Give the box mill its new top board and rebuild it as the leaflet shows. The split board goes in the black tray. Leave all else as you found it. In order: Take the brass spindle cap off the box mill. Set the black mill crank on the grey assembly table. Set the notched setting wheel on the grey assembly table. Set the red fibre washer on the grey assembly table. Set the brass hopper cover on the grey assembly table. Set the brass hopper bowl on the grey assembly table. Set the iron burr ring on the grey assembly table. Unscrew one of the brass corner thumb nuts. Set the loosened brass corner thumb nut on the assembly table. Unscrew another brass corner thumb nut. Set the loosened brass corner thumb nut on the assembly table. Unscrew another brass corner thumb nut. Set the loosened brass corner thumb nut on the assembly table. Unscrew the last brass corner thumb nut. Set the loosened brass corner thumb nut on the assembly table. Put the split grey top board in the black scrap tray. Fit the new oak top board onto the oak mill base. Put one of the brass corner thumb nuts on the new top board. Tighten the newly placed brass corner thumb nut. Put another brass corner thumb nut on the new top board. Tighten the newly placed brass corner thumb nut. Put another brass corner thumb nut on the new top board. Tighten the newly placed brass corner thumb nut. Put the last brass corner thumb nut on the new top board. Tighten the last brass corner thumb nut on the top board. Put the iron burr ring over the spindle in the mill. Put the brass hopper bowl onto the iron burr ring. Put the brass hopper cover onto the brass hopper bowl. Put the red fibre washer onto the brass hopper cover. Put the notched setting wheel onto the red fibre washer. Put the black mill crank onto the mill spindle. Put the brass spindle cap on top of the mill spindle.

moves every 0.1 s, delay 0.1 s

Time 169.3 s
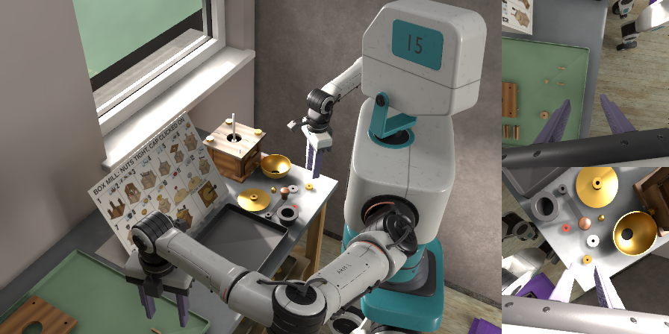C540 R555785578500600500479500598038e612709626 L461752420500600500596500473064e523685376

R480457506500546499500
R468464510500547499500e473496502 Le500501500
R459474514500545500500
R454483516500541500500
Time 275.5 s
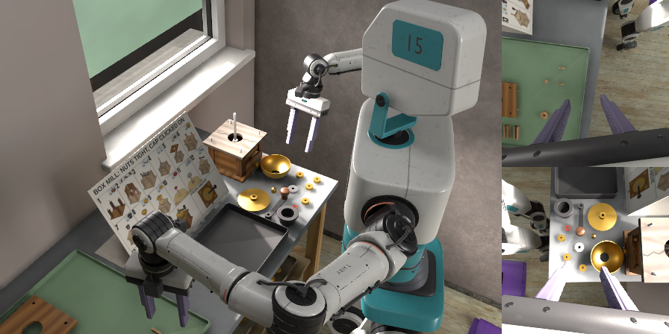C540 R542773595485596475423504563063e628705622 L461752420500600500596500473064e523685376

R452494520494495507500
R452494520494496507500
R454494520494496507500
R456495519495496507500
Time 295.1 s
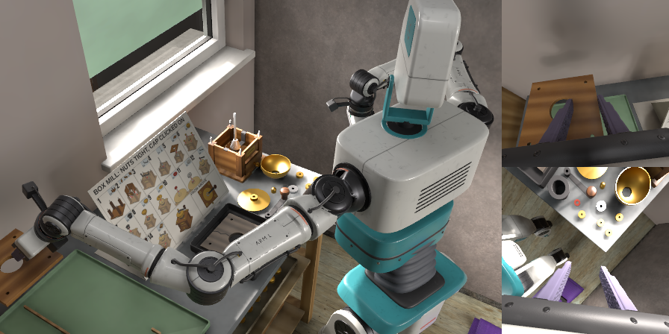C540 R583767570500600500500500600061e648698608 L379737459443575535552500585052e485709413

L540484530e511511489
L544495533
L545501534
L545503534
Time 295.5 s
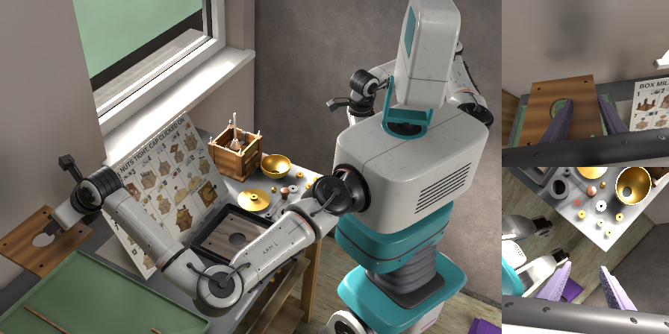C540 R583767570500600500500500600061e648698608 L397731472442574535552500586052e490712408

L545504534
L545504534e502504499
L546504534
L545503534
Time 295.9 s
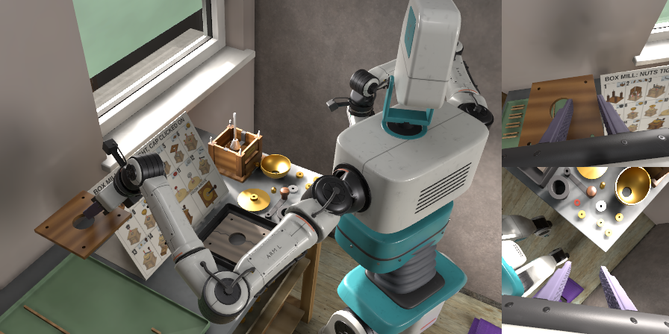C540 R583767570500600500500500600061e648698608 L416732485442574535552500586052e493714405

L546504534
L546504534
L545504533
L544503534
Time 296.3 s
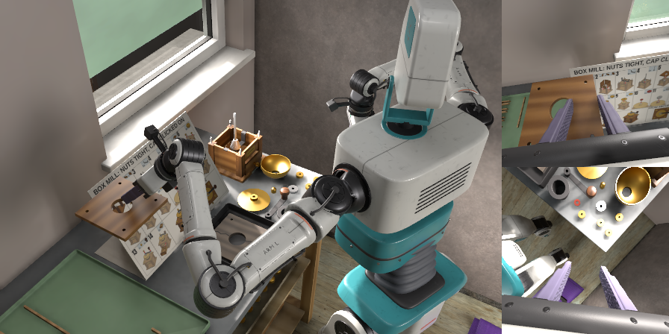C540 R583767570500600500500500600061e648698608 L435733499443574535552500586052e490712407

L543503534
L542502535
L541502536
L540502537
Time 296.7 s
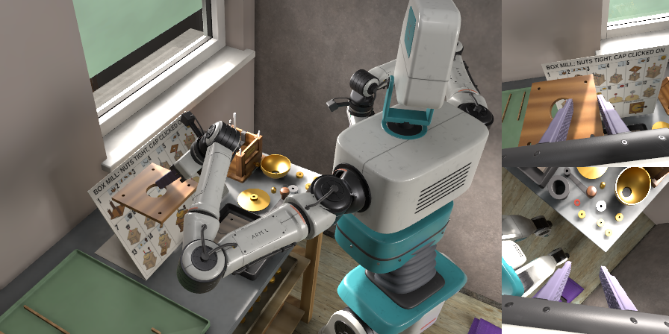C540 R583767570500600500500500600061e648698608 L454735514443574535552500585052e482706417

L539502538e477475552
L539502539e481471557
L537501539e487471561
L537503540
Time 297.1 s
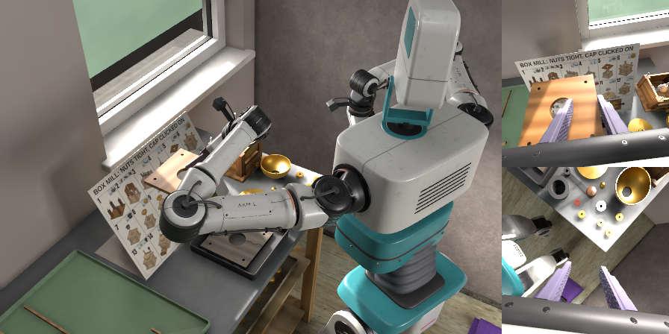C540 R583767570500600500500500600061e648698608 L471735531443574535552500585052e472695440

L537502540500501500500
L538502540
L538502540e511484565
L537502540e516486561
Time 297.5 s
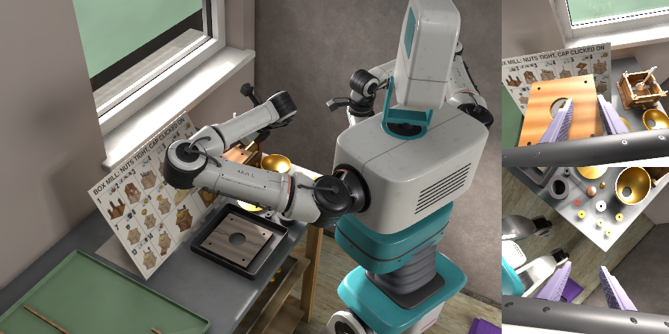C540 R583767570500600500500500600061e648698608 L487737548443574535552500585052e471686469

L537501540e521489558
L538502540e527484553
L538502540e531483548
L537502540e532491545
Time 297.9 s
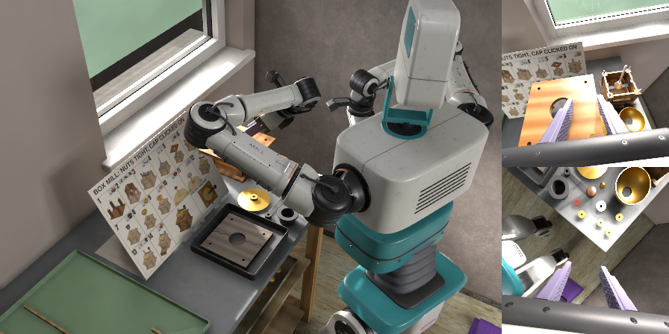C540 R583767570500600500500500600061e648698608 L504738565443574535552500585052e480680495

L536505540e533500543
L535511539e533506540
L531516533e529508533
L521520522e519512523
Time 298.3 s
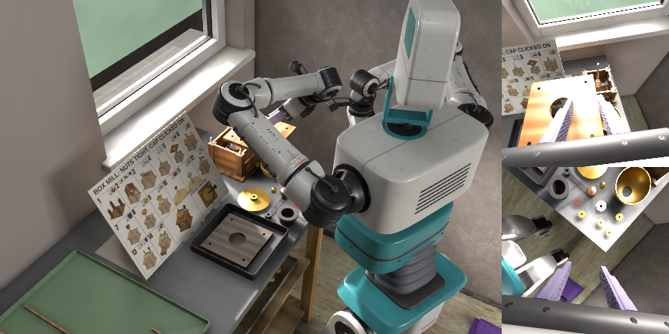C540 R583767570500600500500500600061e648699608 L519741582443575535552500585052e495679514

L510519511e510511513
L503511504
hold
hold
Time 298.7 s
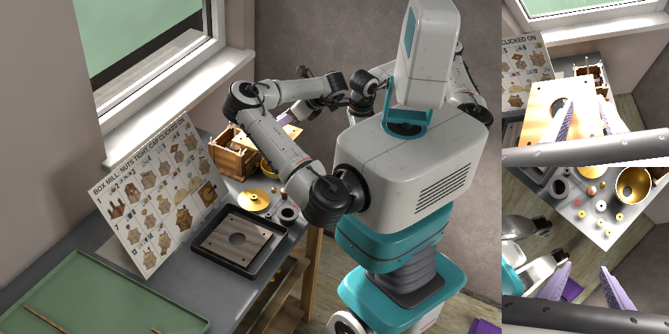C540 R583767570500600500500500600061e648699608 L523747587444575536553499585052e501682520

hold
L489501514
L479503530
L473504540500500501500
L470503544
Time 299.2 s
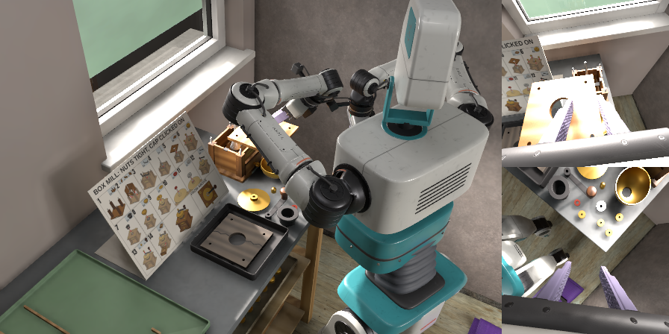C540 R583767570500600500500500600061e648698608 L519748593443575535553500585052e501684521

L469502546
L469503547
L469506545
L472512541501500501500
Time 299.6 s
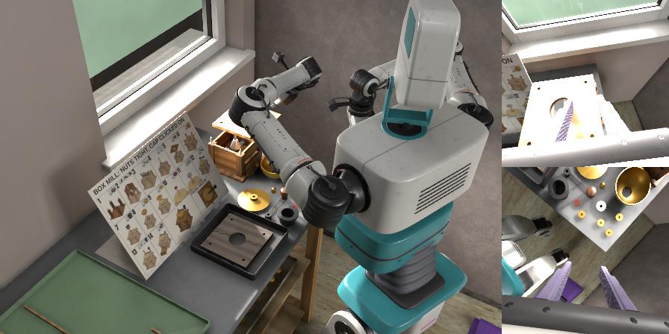C540 R583767570500600500500500600061e648698608 L506750613443575535552500585052e505689526

L483528526
L496548509
L504559500
L502549500500500495490
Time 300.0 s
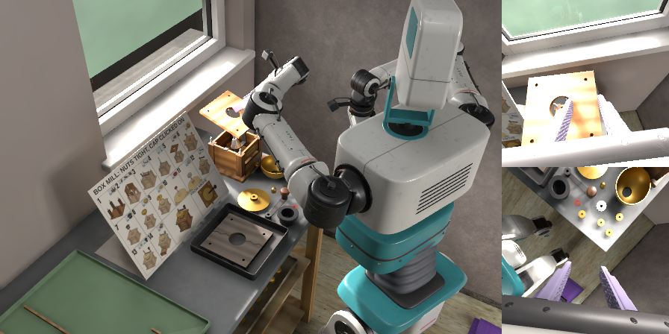C540 R583767570500600500500500600061e648698608 L498758624439571535552503585047e512698531

L499521500501500497460
L502511499500501497460
L501508500499500497460
L498499502500500501467
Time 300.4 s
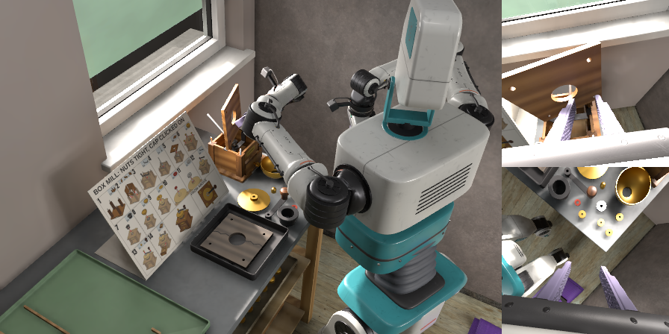C540 R583767570500600500500500600061e648698608 L498770624441572536553501585033e512704531

hold
hold
L500500500
hold
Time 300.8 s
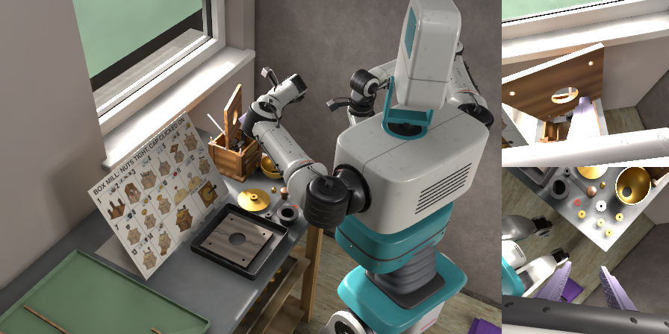C540 R583767570500600500500500600061e648698608 L498770624440572536553501585000e512704532

L501499500
L502497498
L504495498
L504495497
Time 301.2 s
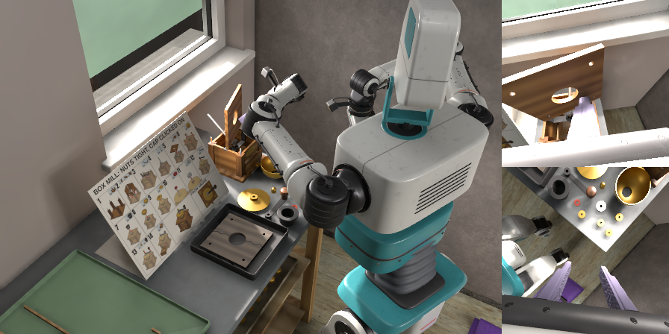C540 R583767570500600500500500600061e648698608 L498769624441572536553501585000e512703531

L504496498
hold
hold
hold
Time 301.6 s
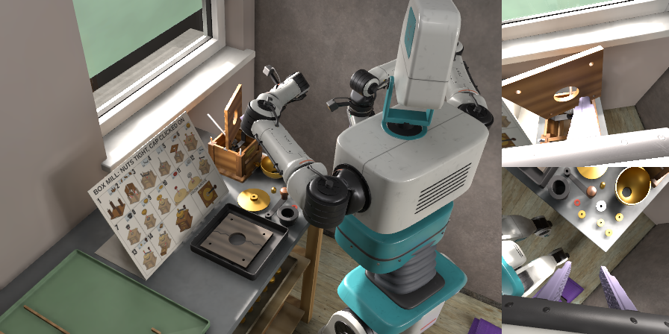C540 R583767570500600500500500600061e648698608 L500767623441572536553501585000e512702531

R515500506 L508491495
R531500513 L516481490500500500540
R541500517 L518477489500502502540
R543500518 L514481490498505504540
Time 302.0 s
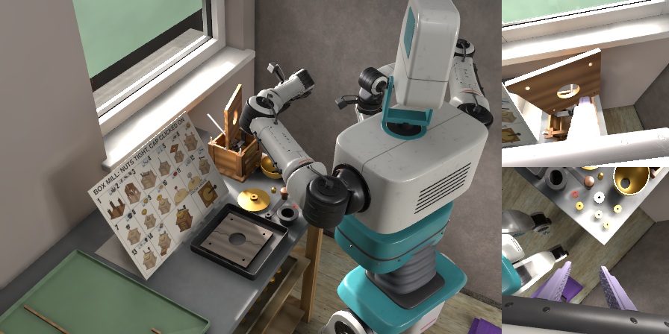C540 R591767574500600500500500600061e656699607 L504762620440572536553501585000e511699531

R536500516 L506488493497508507540
R527500512 L501494496496511509540
R514500506 L498498497496512511540
R504500502 L497498498496512511529
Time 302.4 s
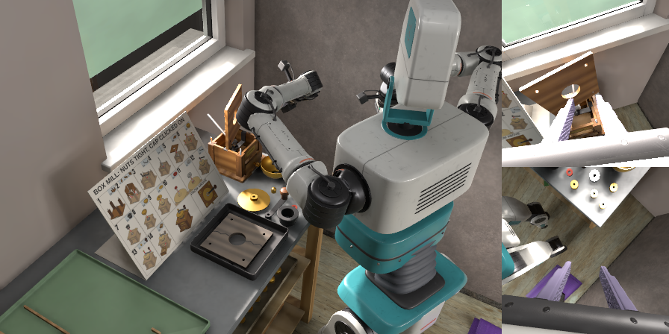C540 R606767580499600500500500600061e677702601 L507758618438566542564512576057e509694529

L497497498495512512500
L497497497495512512500
L498497497495511513500
L498497497495511513500
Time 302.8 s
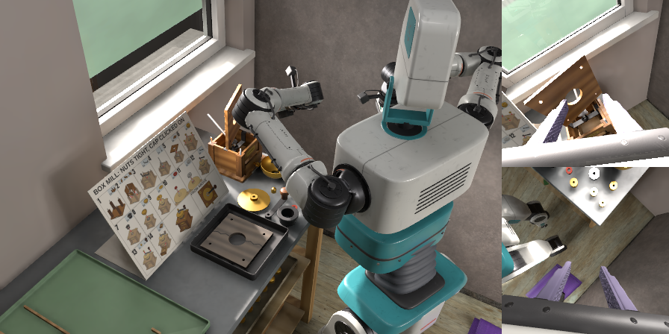C540 R606767580500600500500500600061e678702601 L505756617435558549573529562075e507692527

L498497498495510513500
L497497497495510513500
L498497497495510514500
L498497497495509514500
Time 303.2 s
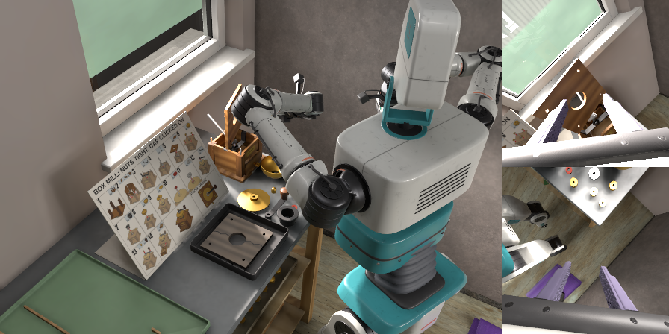C540 R606767580500600500500500600061e678702601 L505755615433548556574548548075e507689526

L498497497495508514500
L498497497495508515500
L499497497495508515500e508492502
L499497497494507515500
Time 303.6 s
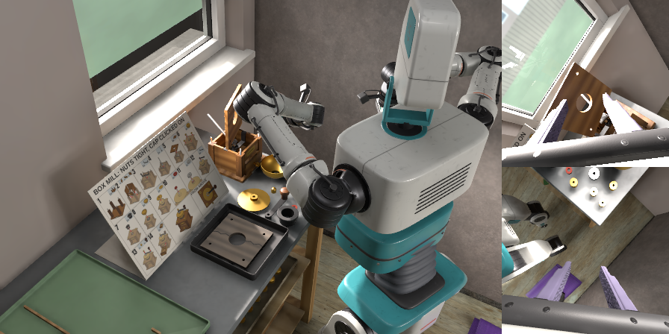C540 R606767580500600500500500600061e678702601 L504754614431538561567564536075e508687527

L498496497494506515500
L498497497494506515500
L498497497495506515500
L498497496495505516500
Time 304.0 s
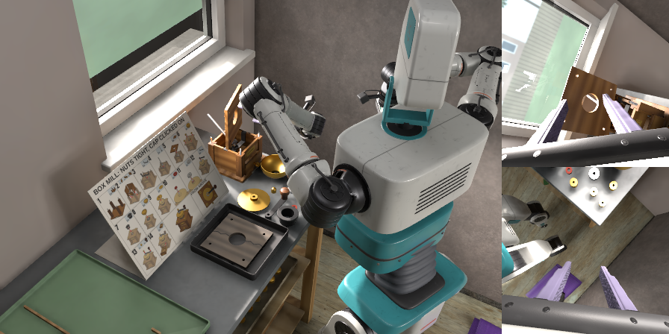C540 R606767580500600500500500600061e678702601 L503752613430526566552583522075e512684528

L499496496494505516500
L499496497494504516500e505501503
L498497497494504516500e501507503
L498497496494503516500
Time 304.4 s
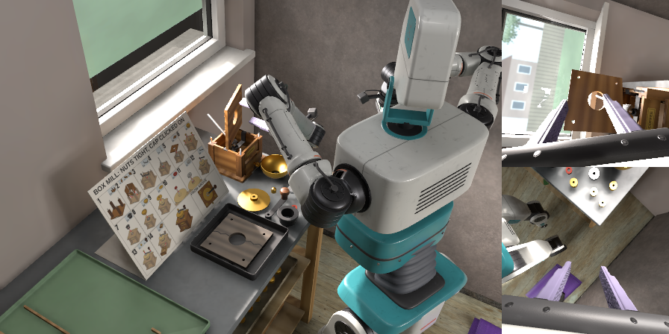C540 R606767580500600500500500600061e678702601 L502751611429515569531594511075e515684529

L498497496495502516500
L499496497495502515500e503506503
L499497497496502513500e497509501
L498499497497501510500
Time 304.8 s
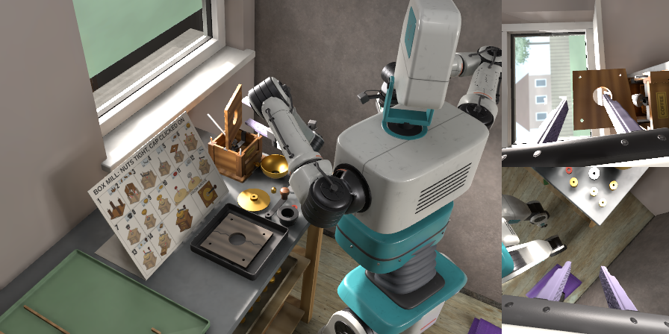C540 R606767580500600500500500600061e678702601 L502749610430504571508600503075e516686531

L500500499498500506500
L501499500
hold
hold
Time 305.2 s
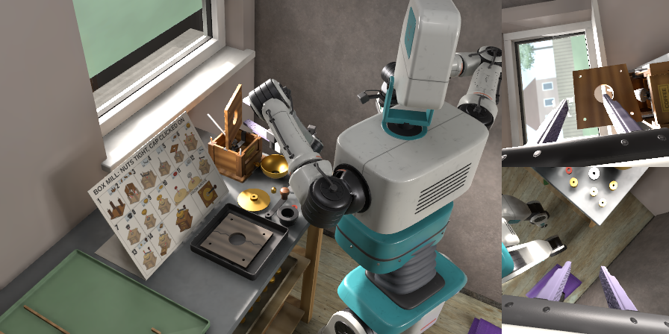C540 R606767580500600500500500600061e678702601 L502749609430500571501600500075e517688531

L493500506
L487500513500501500500
L485500514
L487500512
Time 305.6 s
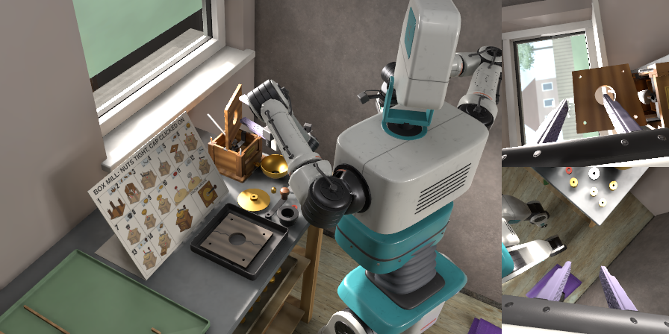C540 R606767580500600500500500600061e678702601 L498749613430500572501600501075e516688531

L491500510
L494500507
L495500506
L495500505
